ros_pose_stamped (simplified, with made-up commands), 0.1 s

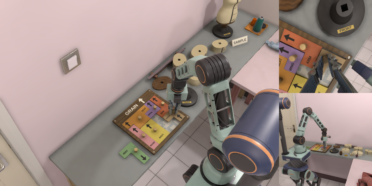R 385 -185 46, 1 0 -100, -76 -65 -1, 16. Base. Camera -40 602 1284, 40 -48 -78, -76 -65 0
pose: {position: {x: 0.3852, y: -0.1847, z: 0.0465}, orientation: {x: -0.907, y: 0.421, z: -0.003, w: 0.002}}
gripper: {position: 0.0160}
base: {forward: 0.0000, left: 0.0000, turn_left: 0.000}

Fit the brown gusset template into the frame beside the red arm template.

pose: {position: {x: 0.3865, y: -0.1862, z: 0.0425}, orientation: {x: -0.907, y: 0.421, z: -0.004, w: 0.002}}
gripper: {position: 0.0000}
base: {forward: 0.0000, left: -0.0001, turn_left: 0.000}
